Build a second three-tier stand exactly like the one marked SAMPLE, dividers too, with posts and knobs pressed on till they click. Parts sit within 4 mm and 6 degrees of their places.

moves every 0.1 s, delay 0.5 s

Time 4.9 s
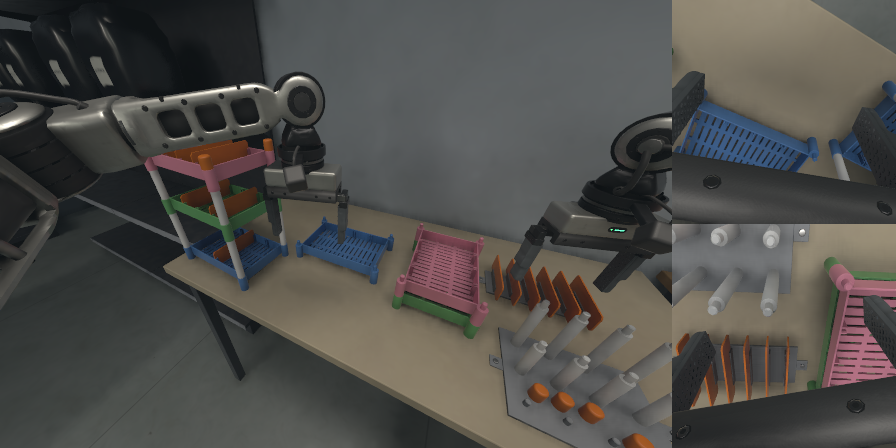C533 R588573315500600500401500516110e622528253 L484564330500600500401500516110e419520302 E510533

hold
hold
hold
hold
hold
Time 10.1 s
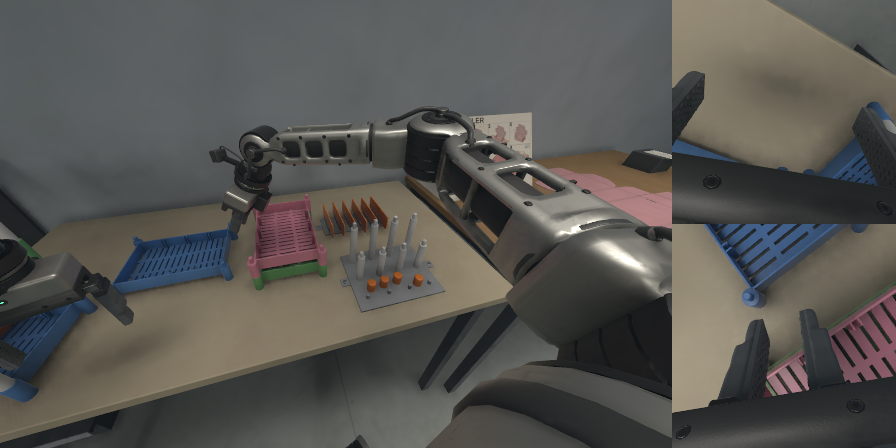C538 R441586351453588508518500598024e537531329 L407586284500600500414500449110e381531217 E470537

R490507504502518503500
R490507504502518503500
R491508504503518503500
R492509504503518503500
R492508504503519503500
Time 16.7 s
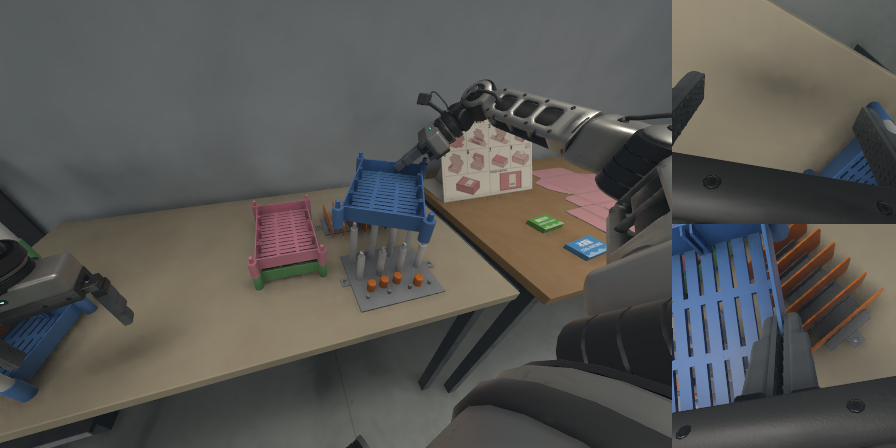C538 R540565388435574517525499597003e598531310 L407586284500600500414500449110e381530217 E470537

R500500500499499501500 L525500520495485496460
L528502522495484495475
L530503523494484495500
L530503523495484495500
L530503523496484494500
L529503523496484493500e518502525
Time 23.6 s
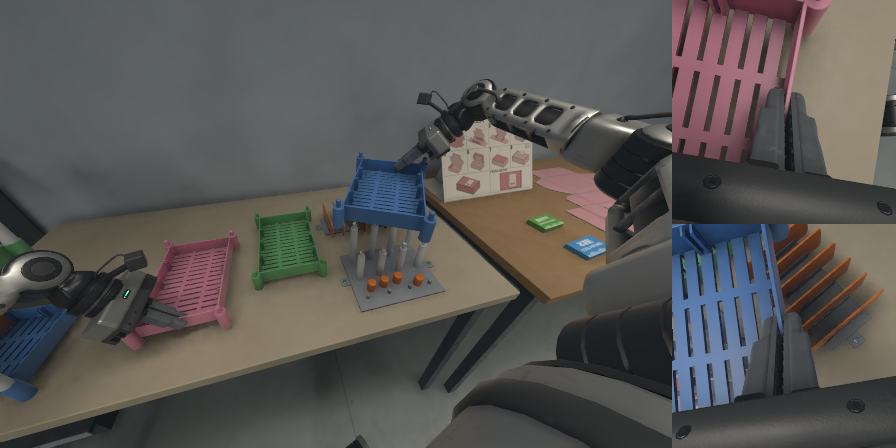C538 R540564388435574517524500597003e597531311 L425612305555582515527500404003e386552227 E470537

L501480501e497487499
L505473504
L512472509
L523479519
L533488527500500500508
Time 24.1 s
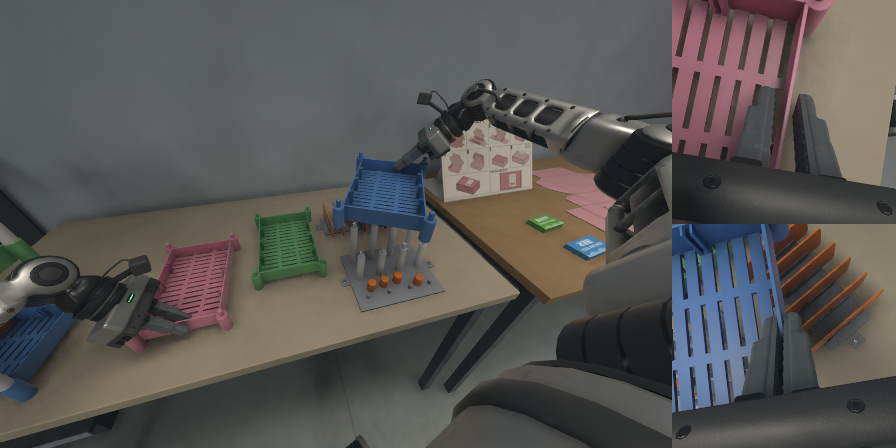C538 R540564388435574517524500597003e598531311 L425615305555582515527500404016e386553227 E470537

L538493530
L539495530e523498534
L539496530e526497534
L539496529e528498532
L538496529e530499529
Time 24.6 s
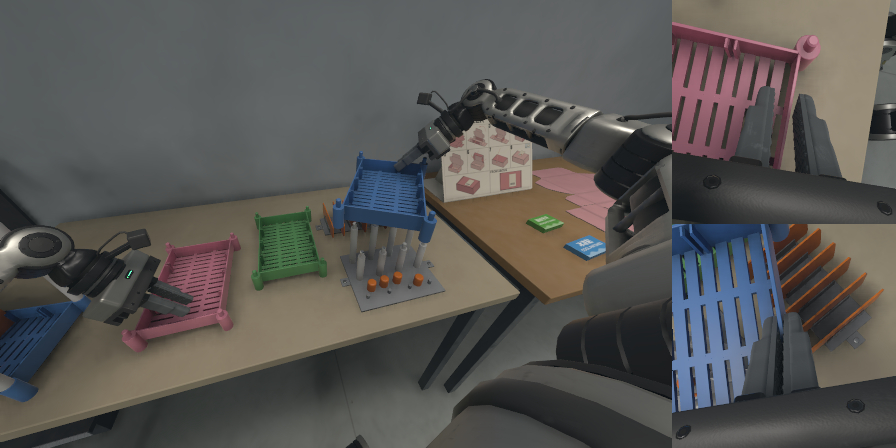C538 R540564388435574517524500597003e598531311 L430602310555582515527500404016e387547231 E470537

L536497529e533500528
L532500526e533500525
L527503522
L518506514
L510508508
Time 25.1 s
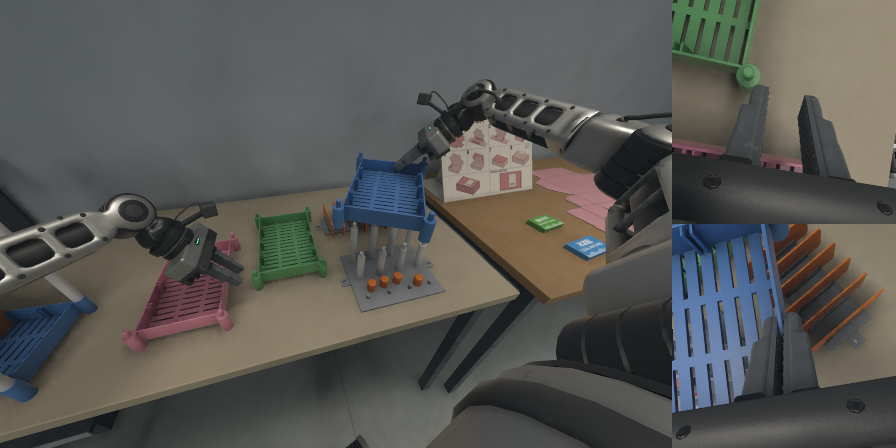C538 R540565388435574517524500597003e598531311 L451600327555582515526499404024e400547250 E470537

L503505503501500500500
L501502501
hold
hold
L500508499
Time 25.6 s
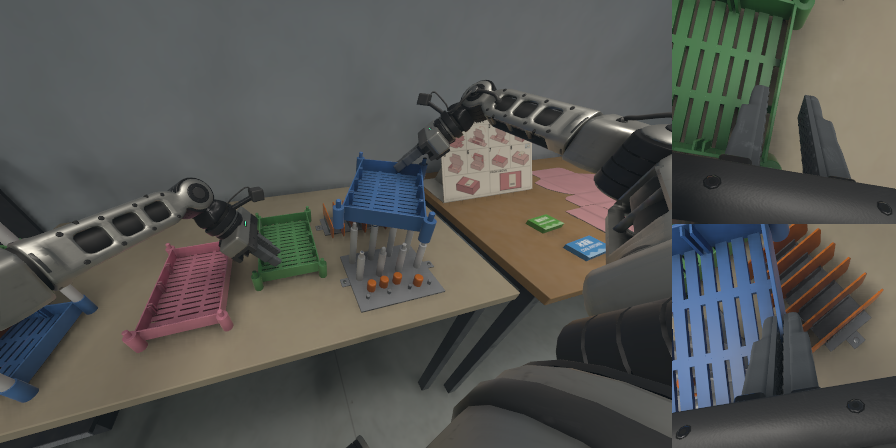C538 R540565388435574517524500597003e597531310 L467600339555582515526499404024e416548262 E470537

L499517499
L499523499
L500524499
L500521499
L500515499
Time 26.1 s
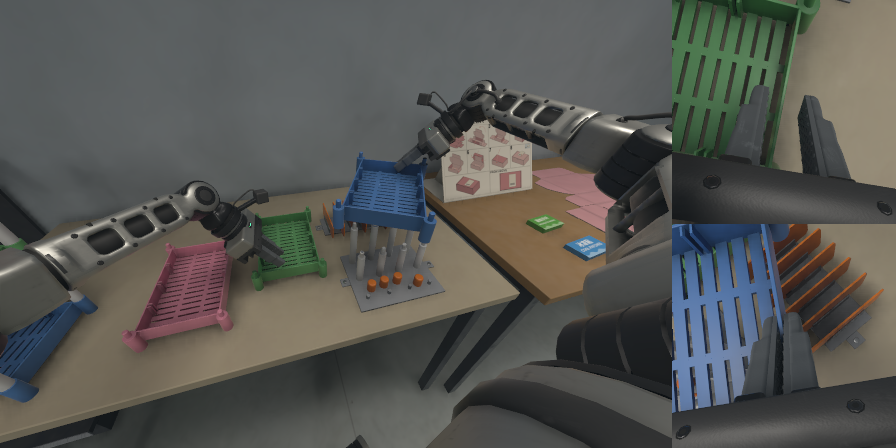C538 R540565388435574517524500597003e598531311 L468602340555582515526500404024e418548263 E470537

L500507500
hold
hold
L500500500500500500476
hold
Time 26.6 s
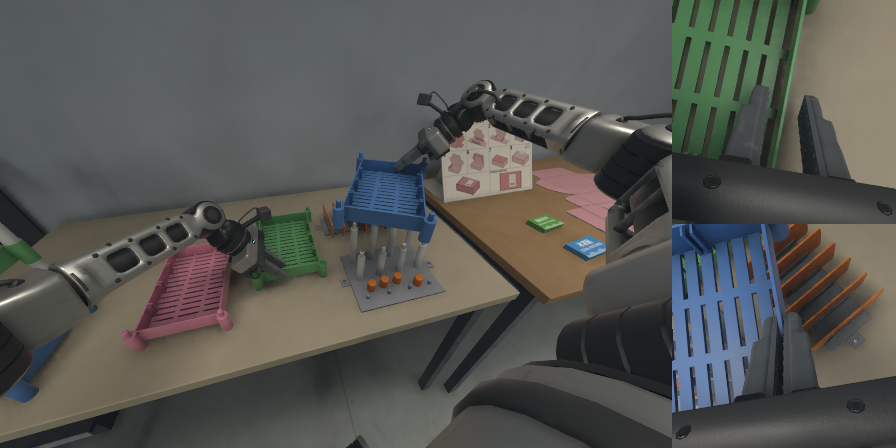C538 R540565388435574516524500597003e598531311 L467613340555582515526500404024e420555263 E470537

hold
hold
L500498500
L500492500
L500485500
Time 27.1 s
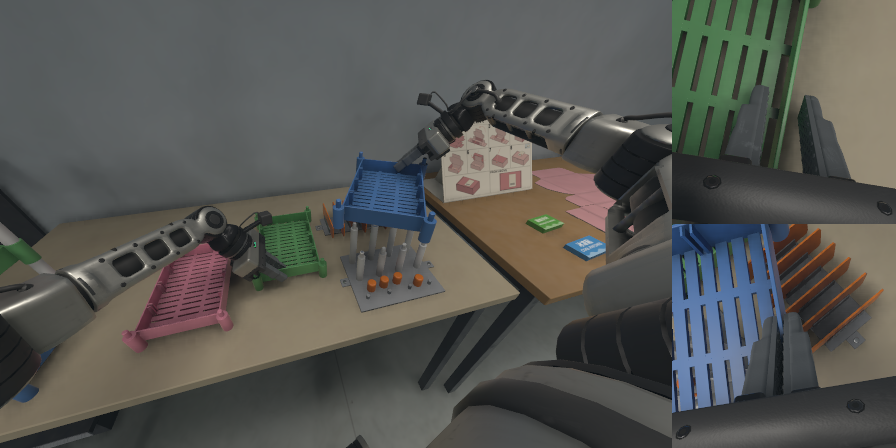C538 R540565388435574517524500597003e598531311 L467615340555582515527500404009e420556263 E470537

L500481500
L497478499e491486500
L488476492
L477475484
L468477477
L463481474
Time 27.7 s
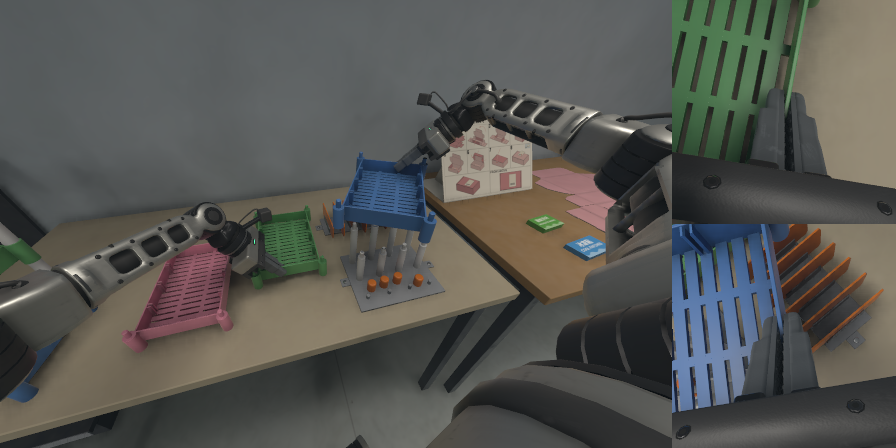C538 R540565388435574516524500597003e598531310 L468612340555582514527499404003e420554263 E470537

L460486472e464491469
L459490470e467491468
L459494470
L459496471
L459496470
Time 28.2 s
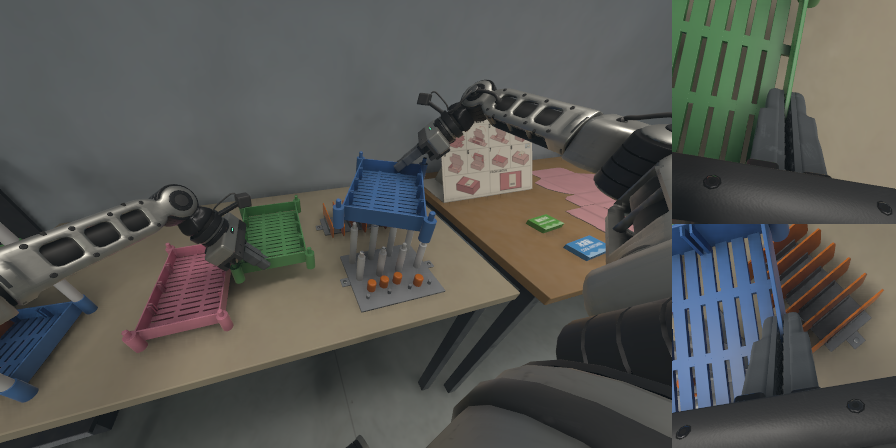C538 R540565388435574516524500597003e598531311 L459600333555582515527500404003e407547256 E470537

L459495471501499500500
L464497474
L470501479
L480505486
L488508492e497501493
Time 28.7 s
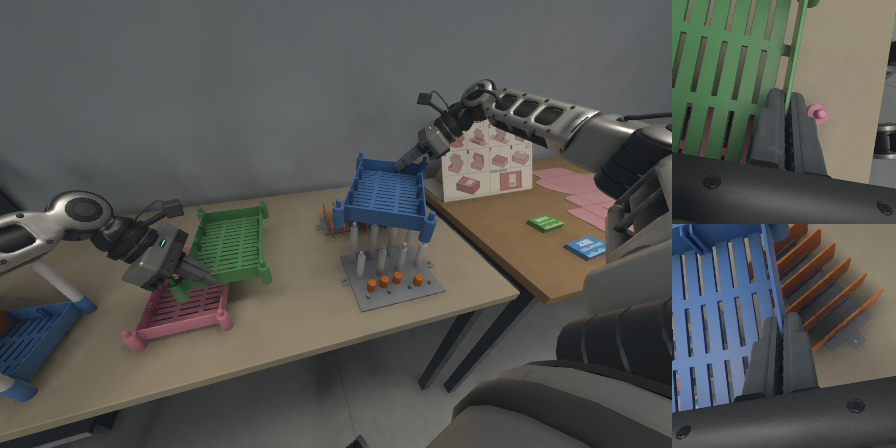C538 R540565388435574516524500597003e598531311 L437595317555582515527500404003e391544239 E470537

L495506496e498499496
hold
hold
hold
L500501501502500500500
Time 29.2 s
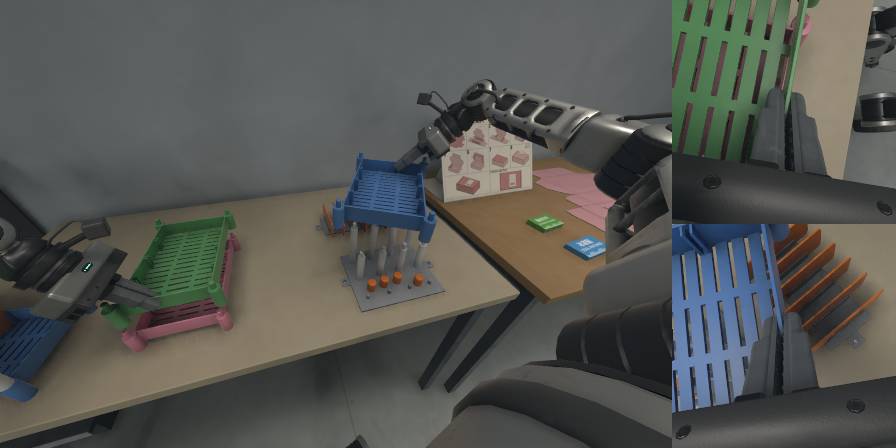C538 R540565388435574516524500597003e598531311 L420595304555582516528500404003e383545224 E470537

L500503501502501500500
L500504500
L500505500
L500507500
L500508500
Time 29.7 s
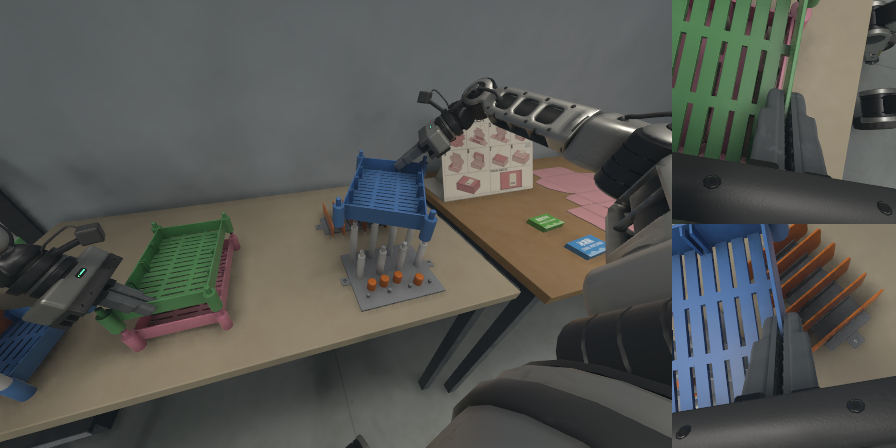C538 R540564388435574517524500597003e597531311 L418596303555582515527499404003e383544223 E470537

hold
hold
L500500500
hold
hold
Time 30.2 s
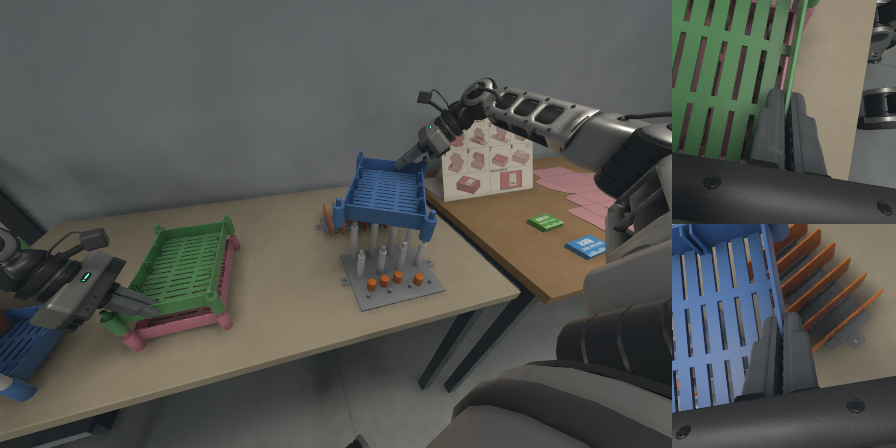C538 R540564388435574517524500597003e597531311 L418599303555582515527500404003e383545223 E470537

L500503500
L500508500500500500513
L500507500
hold
hold
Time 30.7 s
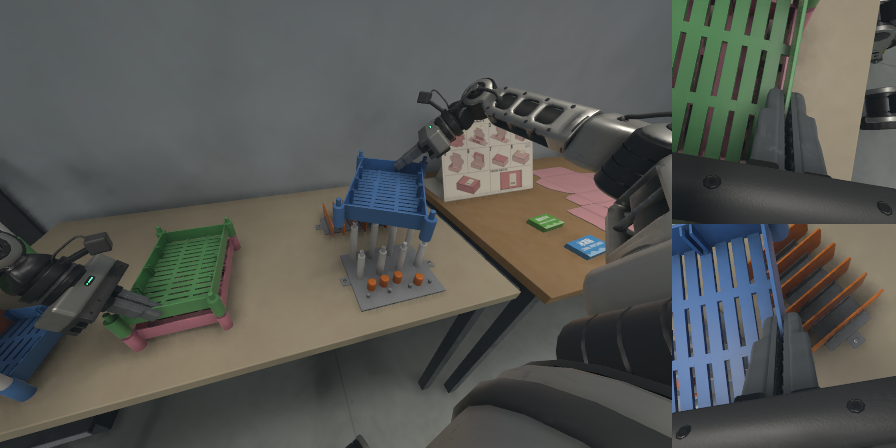C538 R540564388435574516524500597003e598531311 L418601303555582515527500404003e383546223 E470537

L499498500
L500489500
L501479499
L505472496
L511470492
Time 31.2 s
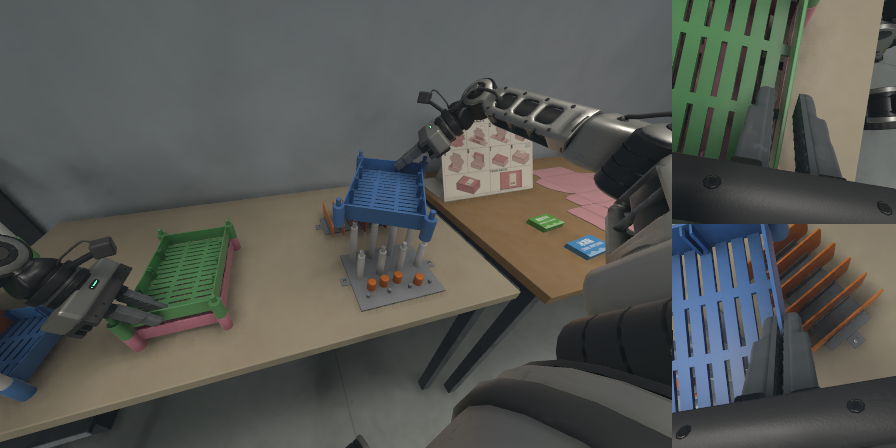C538 R540564388435574517524500597003e597531311 L418603303555582515527500404016e383547224 E470537

L517472488
L520477485e496486490
L518485487
L513492491
L507497495
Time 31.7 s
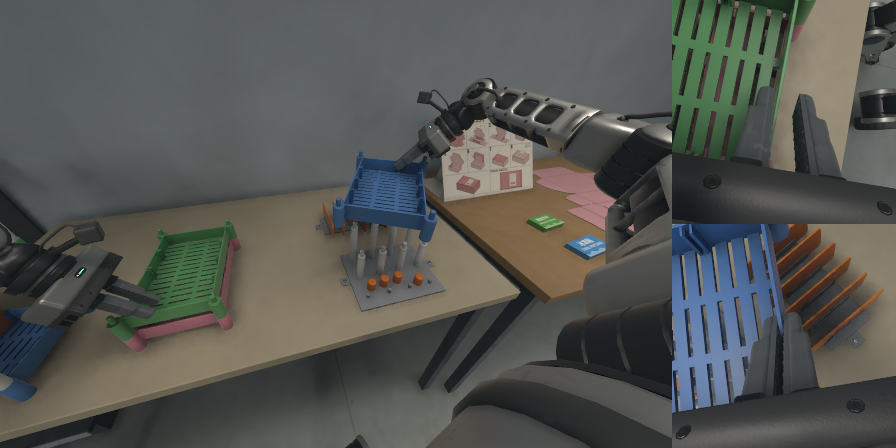C538 R540564388435574517524500597003e597531311 L420593302555582516527501404016e383544222 E470537

hold
hold
hold
R491498498
R480499497
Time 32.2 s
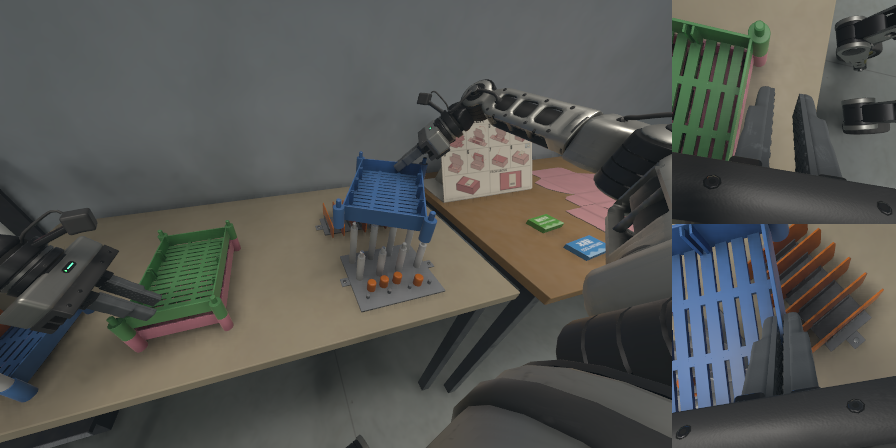C538 R540565388435574516524500597003e597531311 L429585296555582516527500404016e381539218 E470537

R466506495499500500500
R457513494
R452516495499499501500e484496513
R451515496499497501500
R450513496499494501500
R449512496499492500500
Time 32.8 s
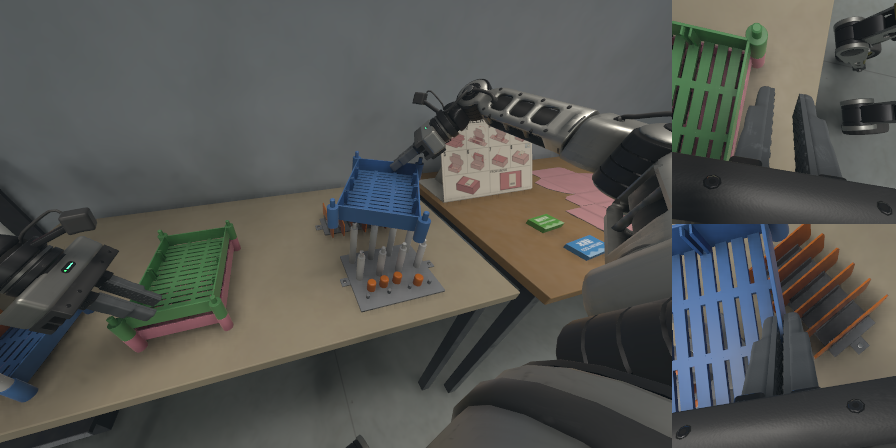C538 R536564387435574517525500597003e597531311 L429585296555582516527500404016e381539218 E470537

R450513495499491500500
R451516492499490501500
R454521488500489501500
R458525484500488501500
R465530479499487501500e475511508
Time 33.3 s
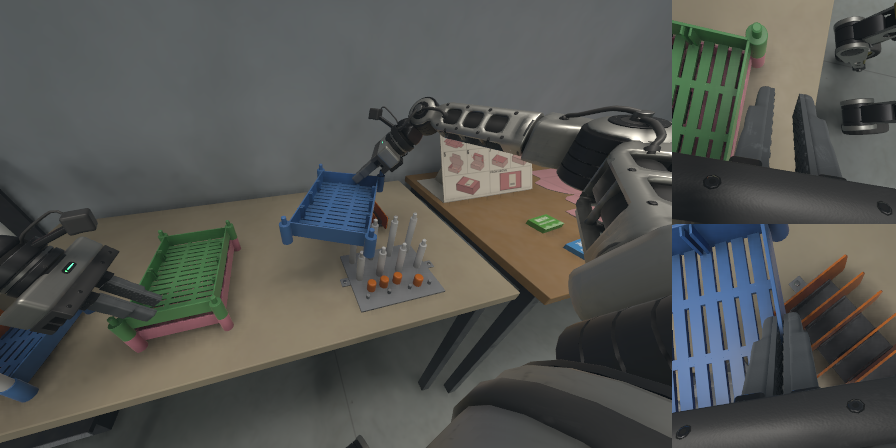C538 R510573385434574513520500598003e587530318 L429585296555582515527500404016e381539218 E470537

R472534475499488500500
R479538472499488500500
R484539471499488500500
R488536474499490501500
R490531478499492501500
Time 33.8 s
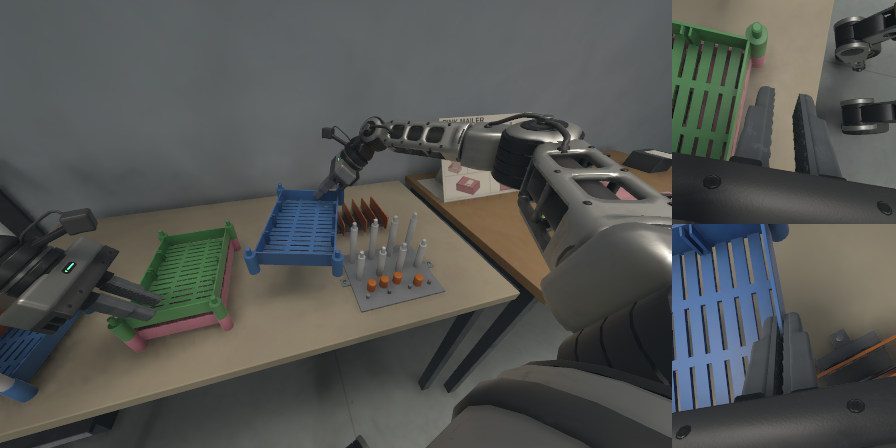C538 R484583379433574500500500600003e569534326 L429585296555582515527500404016e381539218 E470537

R493524484499495500500
R496516491499497499500
R500508496
hold
hold
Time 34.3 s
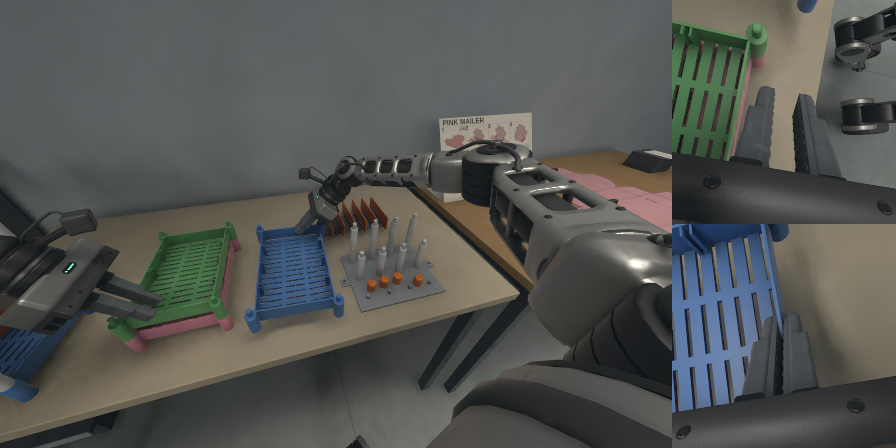C538 R473604365434574486478500598003e562543328 L429585296555582515527500404016e381539218 E470537

hold
R500504500 L500500489
R500509500500500500513 L501500476
R500507499 L501499462
R500501499 L501499453
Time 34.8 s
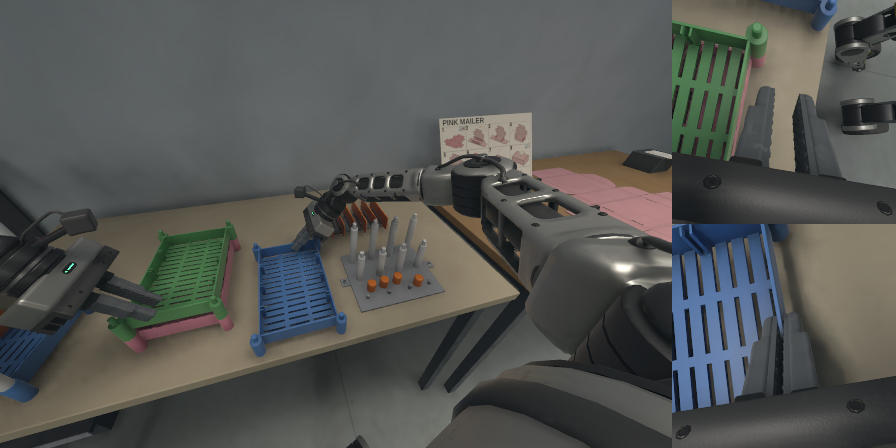C538 R471612360436574482473500596003e560547328 L429585296555582515527500404016e381539218 E470537

R500489499 L500499449
R501479501500501500500 L500499449
R505474506500505499500 L501499453
R510474511500509499500 L501499460
R515480518500513498500 L500501470
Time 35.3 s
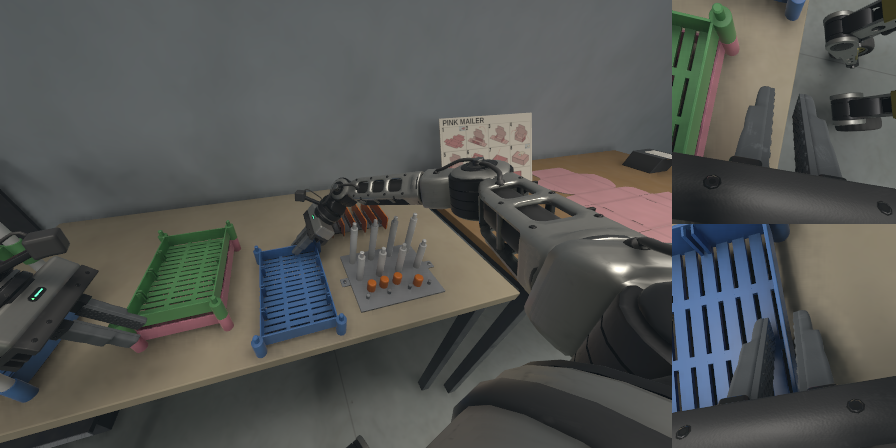C538 R471614360436574482473500596016e559548328 L429585284555582516527501404016e379539208 E470537

R519486522500516497500e514483498 L500502481
R520491523500517497500e513483496 L500502491
R521492523500518498504
R522493523500518497500
R523495522499517497500
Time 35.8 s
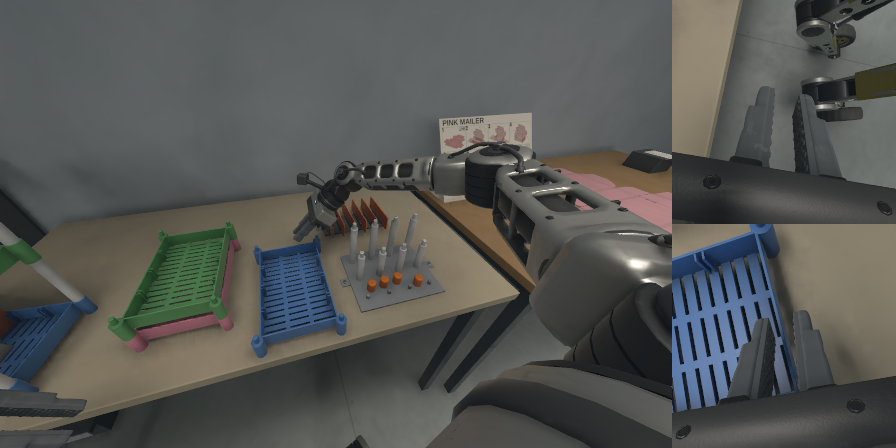C538 R474603364435575489483500598016e563542328 L429584259555582516527501404016e380539183 E470537

R524496522499518497500 L500500500
R525497521500518497500
R526498520500518497500
R527500520499518498500
R529501519498518498500
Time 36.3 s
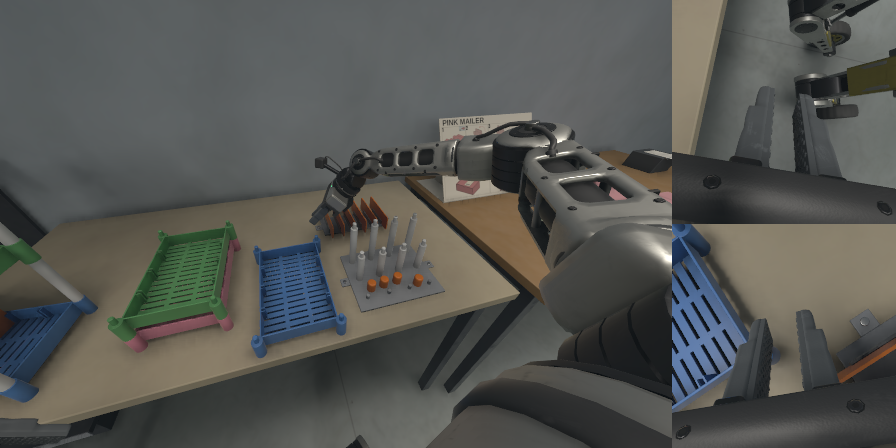C538 R485598376439579509515500599020e570534326 L429585256555582516527500404016e381539177 E470537

R530502519498517497500
R529502519499517497500
R529502519499518498500e505504499
R529502519498518498500e505505498
R529502519498518498500e501502500
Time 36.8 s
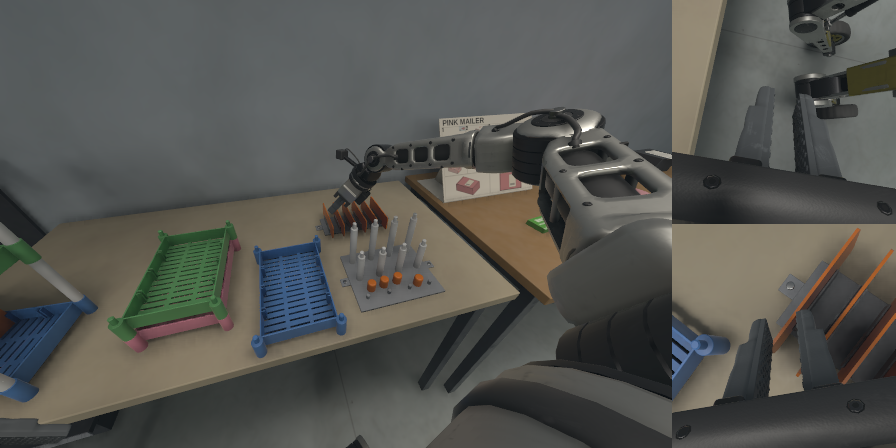C538 R499597388449582527548500588020e575530324 L430585256555582515527500404016e381539177 E470537

R527501519498518498500
R527502518498518498500
R526501519498517498500e495502502
R526501518498517498500e495507503
R524504516498516499500e494506503
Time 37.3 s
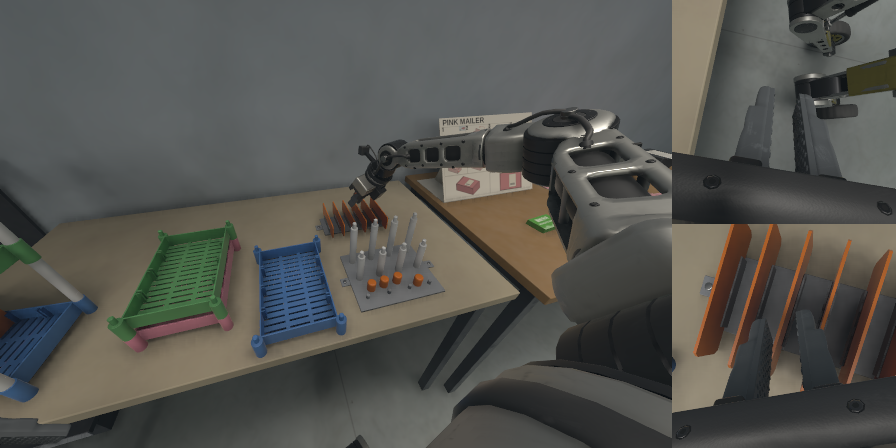C538 R515598398464585539574501567020e578530323 L430585256555582515527500404016e381539177 E470537

R520505514498514499500e491504504
R514506510498510499500e490502504
R509506506499506500500
R505504503500503500500
hold
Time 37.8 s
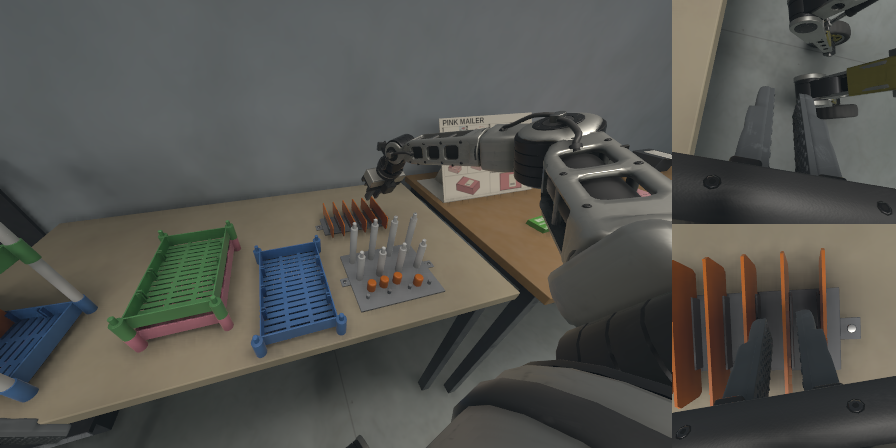C538 R530599409481587545592500539020e576531324 L430585256555582515527500404016e381539178 E470537

hold
hold
R500509500
R500518499
R500523499
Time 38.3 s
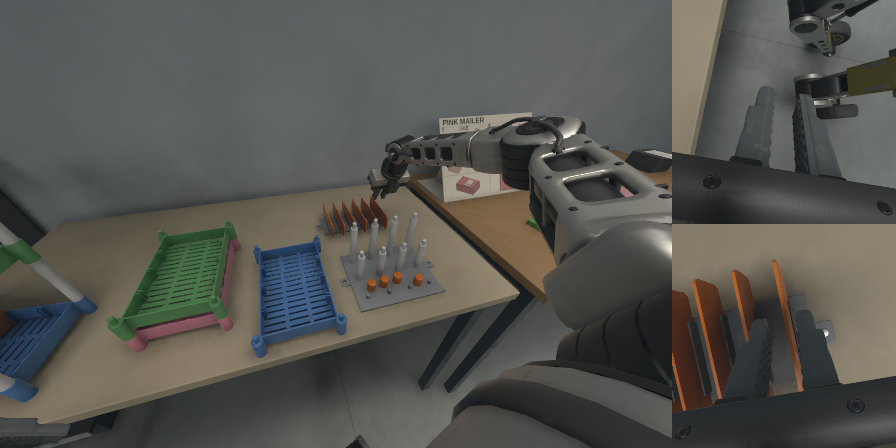C538 R535601413487588545597500526020e573532325 L429585256555582516527500404016e381539177 E470537

R500523499
R500520499
R500515499
R500508499
hold
hold
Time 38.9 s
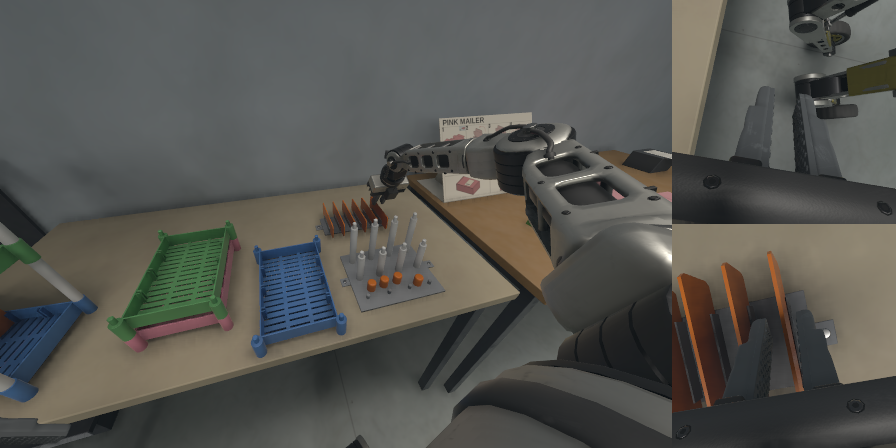C538 R535608412488588545596500526020e571535326 L430585256555582515527500404016e381539177 E470537

R500500500500500500480
hold
hold
hold
R500498500
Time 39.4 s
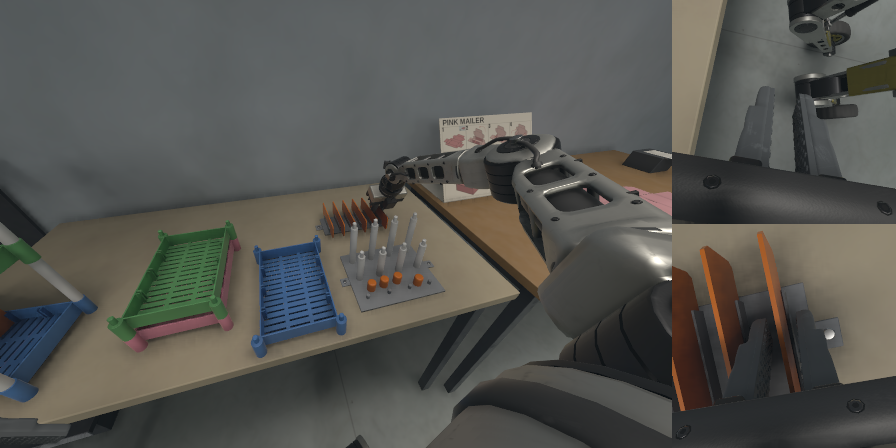C538 R535614412488588545596500526020e570539326 L430585256555582515527500404016e381539177 E470537

R500490500
R500479500500499500500
R495467495500496500500
R488461489500493500500
R481468482500488500500
